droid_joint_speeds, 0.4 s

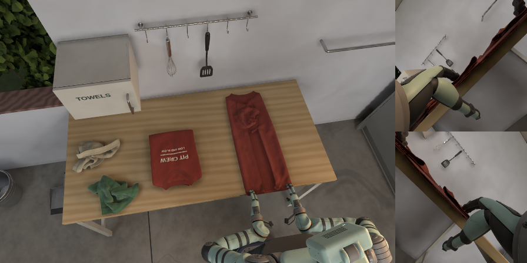R joints 27 37 -73 115 -27 -96 123, 424 -99 782, 71 0 -71, 71 0 71, 76, tips 12 -5 104, 18 84 105, 3 84 105. L joints 27 40 -74 117 -27 -95 125, 422 113 782, 71 0 -71, -71 0 -71, 76, tips 13 5 105, 18 -84 105, 3 -84 105. Torso joints 222. Base. Camera 89 479 2335, 46 -7 -89, -15 -99 0

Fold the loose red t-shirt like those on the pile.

[-0.01, 0.01, -0.05, 0.05, 0.00, -0.08, 0.03, 0.08, 0.000, 0.000, 0.000, 0.000, 0.000, 0.000, 0.000, 0.000, 0.000, -0.05, 0.00, -0.01, 0.05, -0.03, -0.03, -0.01, 0.09, 0.000, 0.000, 0.000, 0.000, 0.000, 0.000, 0.000, 0.000, 0.000, -0.002, 0.000, 0.000, 0.000]
